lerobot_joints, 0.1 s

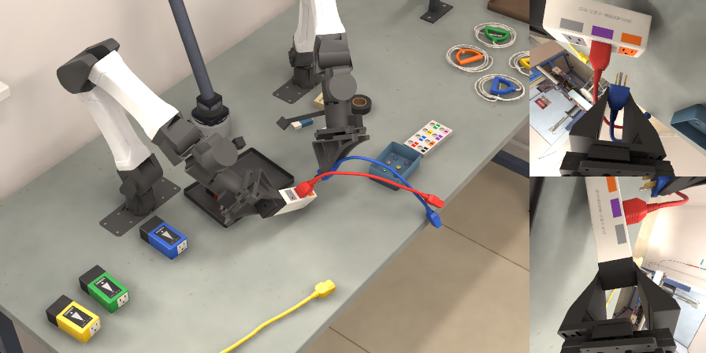R joints 6 -28 148 11 74 65, 345 -184 103, 69 35 -63, 47 45 76, 48. L joints 42 13 103 23 91 52, 384 -37 110, 50 -43 -75, -3 86 -51, 27. Camera 1185 -1160 1387, -48 55 -68, 76 65 -2
{"right_j1.pos": 5.8, "right_j2.pos": -28.2, "right_j3.pos": 148.4, "right_j4.pos": 11.1, "right_j5.pos": 73.7, "right_j6.pos": 65.2, "right_grip.pos": 64, "left_j1.pos": 42.4, "left_j2.pos": 12.7, "left_j3.pos": 102.5, "left_j4.pos": 23.5, "left_j5.pos": 91.4, "left_j6.pos": 51.8, "left_grip.pos": 36}

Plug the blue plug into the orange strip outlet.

{"right_j1.pos": 5.8, "right_j2.pos": -28.2, "right_j3.pos": 148.4, "right_j4.pos": 11.1, "right_j5.pos": 73.7, "right_j6.pos": 65.2, "right_grip.pos": 50, "left_j1.pos": 42.4, "left_j2.pos": 12.7, "left_j3.pos": 102.5, "left_j4.pos": 23.2, "left_j5.pos": 91.4, "left_j6.pos": 51.8, "left_grip.pos": 23}
